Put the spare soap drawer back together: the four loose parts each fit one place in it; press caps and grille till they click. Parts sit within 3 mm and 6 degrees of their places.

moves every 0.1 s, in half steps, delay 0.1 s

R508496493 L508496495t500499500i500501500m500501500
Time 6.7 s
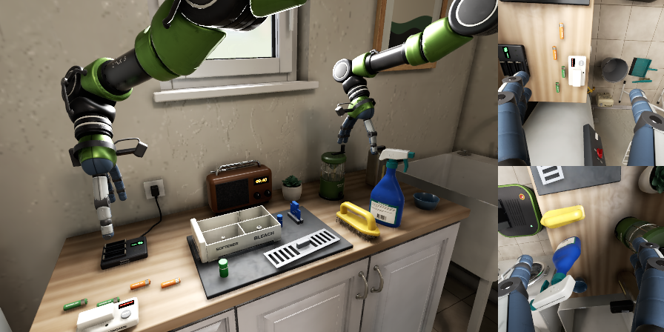C520 R585561460500600500467500594126t500425646i512574647m488574647e627475410 L429562365500600500533500406126t500575645i512426647m488426647e494474342

R504488498502500502500 L510492505500504500500t500491500i500509500m500509500
R497472508506500504500 L515488519502510498500t500488500i500512500m500512500
R490446525511500507500 L523482541504522496500t500489500i500511500m500511500
R483418543515502511500 L530474564506532494500t500489500i500511500m500511500
R486396557519504513500 L542464589507546491500t500489500i500511500m500511500
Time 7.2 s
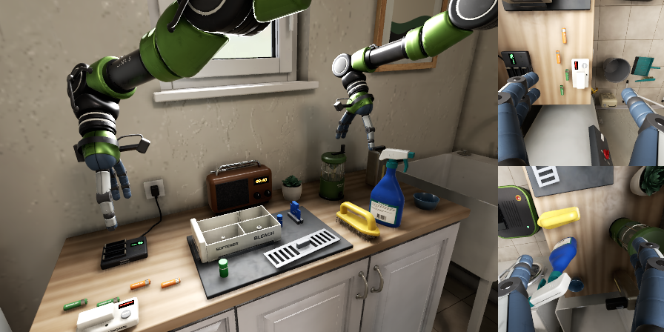C520 R584557463498600503467496594126t500425646i512574647m488574647e627472410 L430560370502600501526500404107t500563646i512439647m488439647e495475344

R490382569521506515500 L555454613507558489500t500489500i500511500m500511500e543528551
R501378574521508515500 L568444626507568489500t500489500i500511500m500511500e552530561
R513378575521508515500 L583440631505576490500t500489500i500511500m500511500
R523376577521510515500 L597438628501580492500t500489500i500511500m500511500
R533378574521510513500 L608442623500582494500t500489500i500511500m500511500
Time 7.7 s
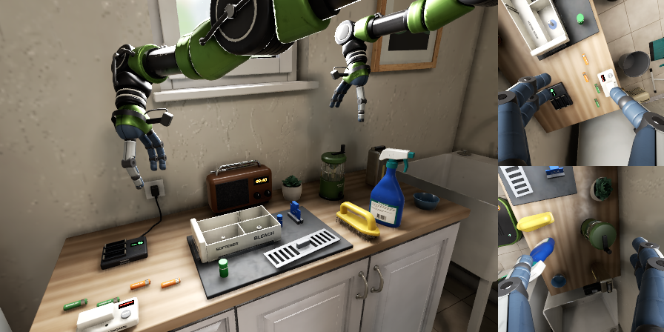C520 R582531481488597519473478594126t500425646i512574647m488574647e630457414 L443550397511599502477504403071t500544646i512457647m488457647e507484356

R543382571521512511500 L618450617498578502500t500489500i500512500m500512500
R548388567519512511500 L628462612497574508500t500488500i500512500m500512500
R550404557517512509500 L635480607499564514500t500488500i500512500m500512500
R543426541512510507500 L639496605503552518500t500488500i500512500m500512500
R534452524 L641510603507542518500t500488497i500510498m500510498
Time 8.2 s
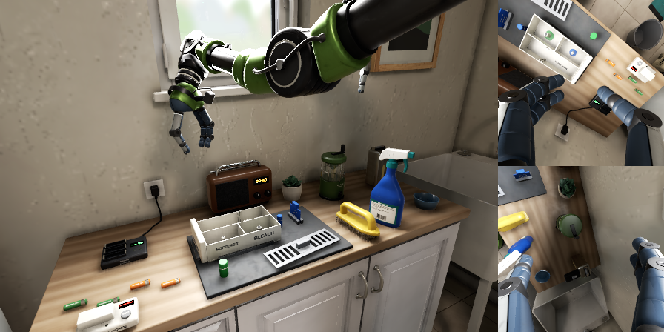C520 R590510496483593532483465592126t500425646i512574647m488574647e637447417 L468544421505600496433500426037t500527646i512474647m488474647e527501366

L643518599509534515500t500496500i500504500m500504500
L643522595509530513500t500489497i500508498m500508498
R508496493502500500500 L644522593511528511500t500479492i500516495m500516495
L648522587513528509500t500494498i500505499m500505499
R505498490 L652522580512526505500t500509503i500495502m500495502
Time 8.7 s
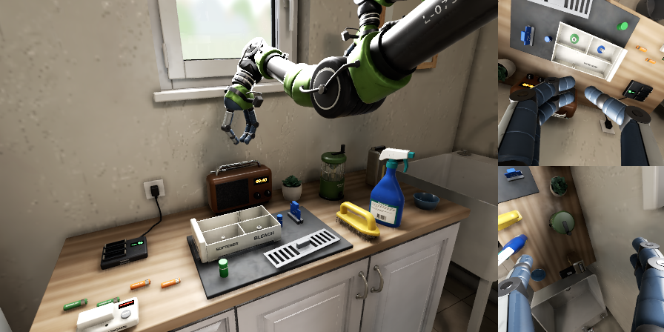C520 R591507499483593534484464592126t500425646i512574647m488574647e638449418 L494548440495600501420497441005t500509641i512487644m488487644e543508370

L653522574512526503500
L651520566510524501500
L640518557510522501500
L623514546508520499500t500501500
L598512534508516499500
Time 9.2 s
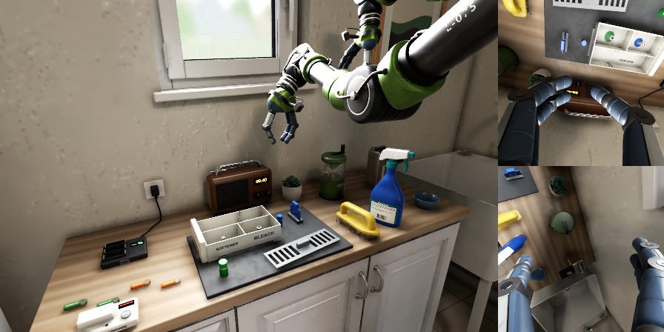C520 R591507499483592534484463592126t500425646i512574647m488574647e638447417 L523552455494599510411498455026t500522646i512480647m488480647e559512373

L574508521506512500500
L547506511
L524502504
L510500499
hold
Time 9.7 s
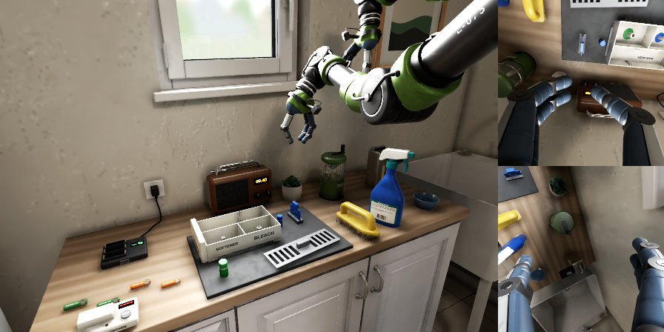C520 R591507499483592534484463592126t500425646i512574647m488574647e638447417 L536554459494599513408500461026t500522645i512479647m488479647e566513373

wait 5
L502496494
hold
hold
hold
hold
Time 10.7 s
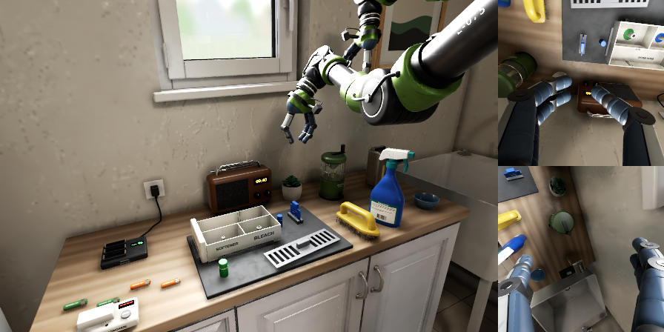C520 R591507499483592534484463592126t500425646i512574647m488574647e638447417 L536554459494599513408500461026t500522645i512479647m488479647e566514373

R505502490 L500502496
R505512490e502516500 L500512496e498506506
R505526490e502532500 L500526496e498520506
R505542490e500548502 L502540496e498536506
R503556490e500560502 L502552498e498544504
R503564492e500566502 L502562498e498548504
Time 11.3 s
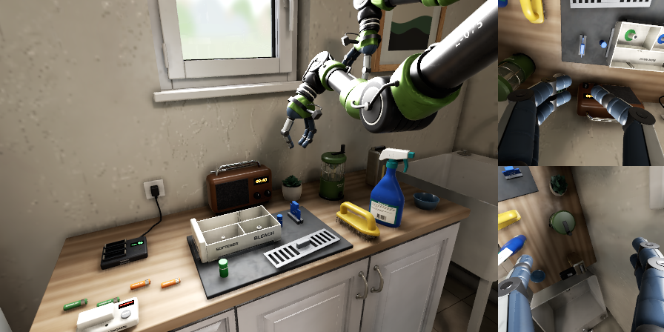C520 R591513498483592534484463592126t500425646i512574647m488574647e638452417 L536560459494599513408500461026t500522645i512479647m488479647e566519373

R503562492e500568502 L502562498e498548504
R505554492e500566502 L500554496e498546504
R505550490e500564502 L500550496e498544506
R505548490e500564502 L500546496e498544506
R503550490e500566502 L502548496e498544506
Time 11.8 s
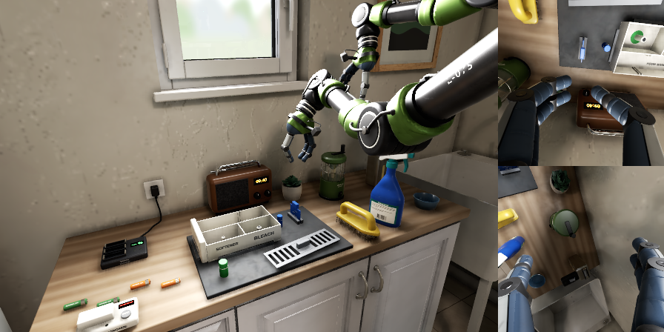C520 R592525498483592534484463592126t500425646i512574647m488574647e638463417 L536572459494599513408500461026t500522645i512479647m488479647e566530373

R503548490e500564502 L502548498e498544506
R503550492e500566502 L502550498e498544506
R503548492e500564502 L500548498e498544506
R503550492e500564502 L500548498e498544506
R505550490e500564502 L500550496e498546506
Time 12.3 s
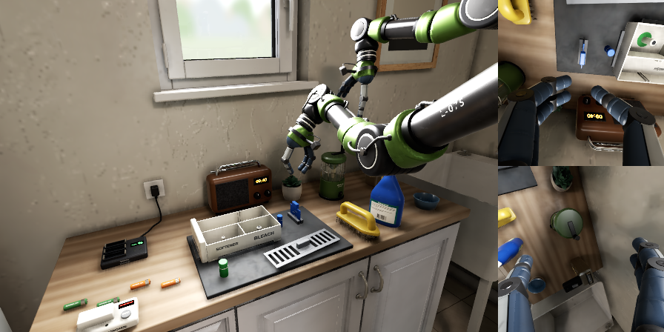C520 R591535499483592534484463592126t500425646i512574647m488574647e638473417 L536582459494599513408500461026t500522645i512479647m488479647e566541373

R505552490e500566502 L500550496e498548506
R503554492e500568502 L502554496e498550504
R503552492e500568502 L502552498e498548506
R503548492e500568502 L502546498e498546506
R503536492e500564502 L500536498e498542506
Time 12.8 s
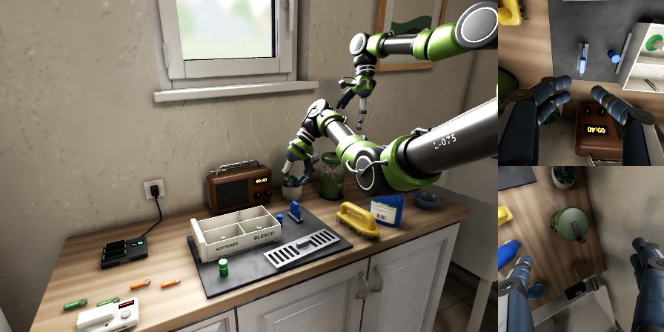C520 R591545498483592534484463592126t500425646i512574647m488574647e638482417 L536592459494599513408500461026t500522645i512479647m488479647e566550373

R503522492e500548502 L500522496e498528506
hold
hold
L502500496
hold
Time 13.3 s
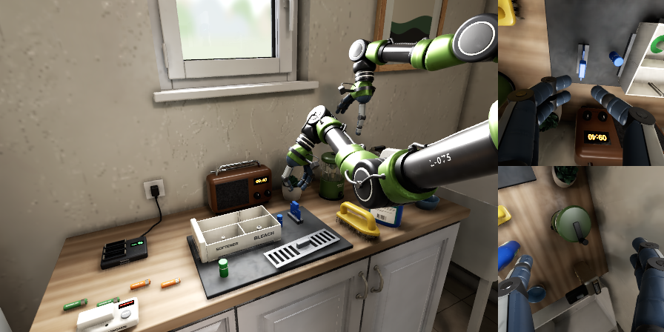C520 R591549499483592534484463592126t500425646i512574647m488574647e638489417 L536596459494599513408500461026t500522645i512479647m488479647e566556373

hold
hold
L500510498
R505500490 L500524498
L500544496
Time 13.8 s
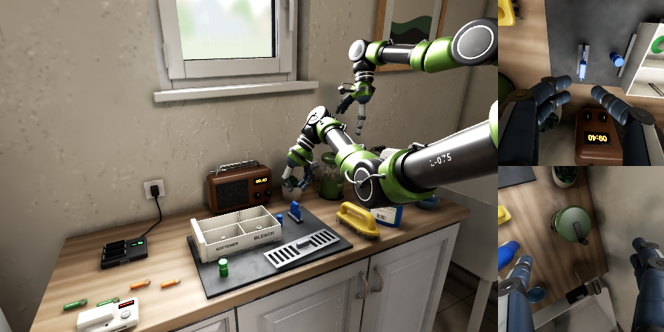C520 R591549499483592534484463592126t500425646i512574647m488574647e638491418 L536597459494599513408500461026t500522645i512479647m488479647e566556373

L500558498500502498500
L500562496
L498560498
L500550496500500500500
L500540496
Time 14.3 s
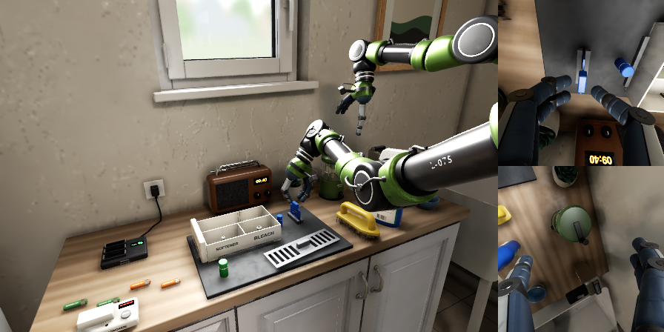C520 R592549498483592534484463592126t500425646i512574647m488574647e638490417 L536608459495599513407501462026t500522645i512479647m488479647e566557372

L502524496
L502512496
hold
hold
hold
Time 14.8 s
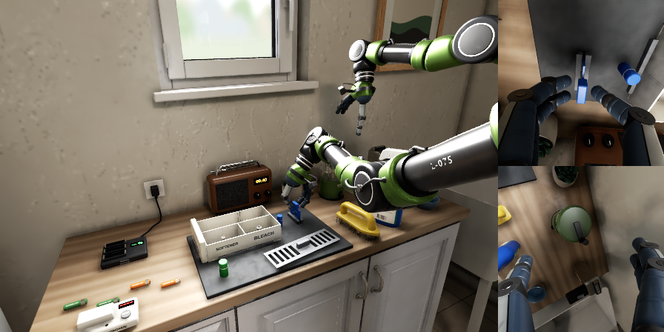C520 R592549498483592534484463592126t500425646i512574647m488574647e638489417 L536613459495599513408500462026t500522645i512479647m488479647e566558372

L498498498t500496500i500505500m500505500
L498498500t500495500
Li500505500m500505500
Lt500495500i500506500m500506500
Lt500495500i500505500m500505500
Lt500495500i500506500m500506500
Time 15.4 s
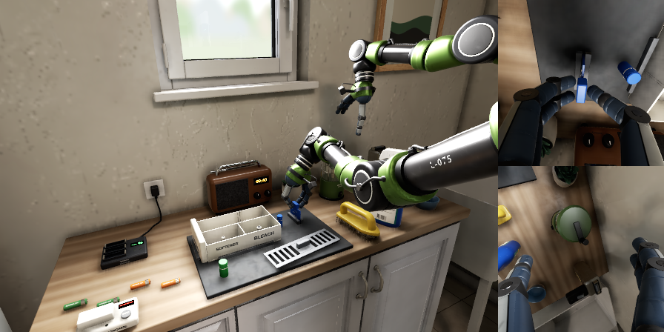C520 R592549498483592534484463592126t500425646i512574647m488574647e638490417 L535613459495599512408500462012t500515645i512487647m488487647e566557372

L500498496t500495500i500506500m500506500
Lt500497499i500503499m500503499
Lt500491496i500507497m500507497
L500496496t500485492i500511494m500511494
L500482498t500484492i500512494m500512494
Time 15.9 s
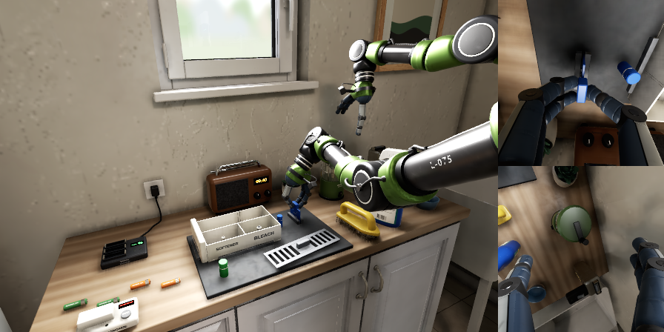C520 R592549498483592534484463592126t500425646i512574647m488574647e638490417 L535613459495599513408500462007t500513645i512489647m488489647e566557372

L500462496i500513494m500513494
L494440494
L481426491
L455424483
L424432475
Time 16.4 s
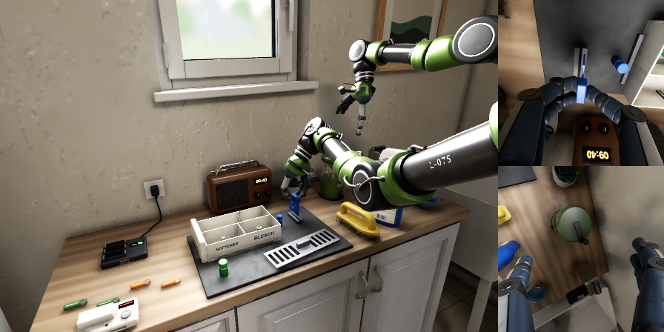C520 R592549498483592534484463592126t500425646i512574647m488574647e638489417 L534604458495599513408500462007t500512645i512489646m488489646e565557372

L395450465
L379468460
L369484456
L367492455
L371496456500500502500
